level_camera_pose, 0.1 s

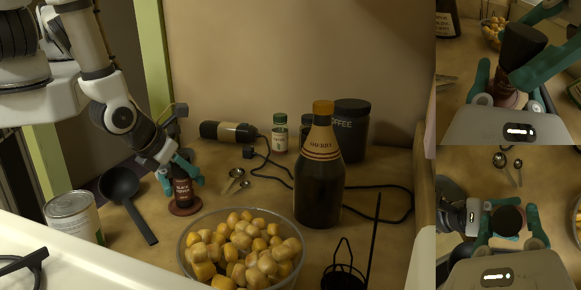R -96 306 609, 47 77 43, 68 -1 -73, 57. L -96 348 604, 47 13 -87, -88 0 -48, 59. Camera 407, -3 40 92, 100 7 0
R476576402547577543568499427057 L476587401547513413412500452059

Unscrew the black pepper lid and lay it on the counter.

L476587400547514413412500452059
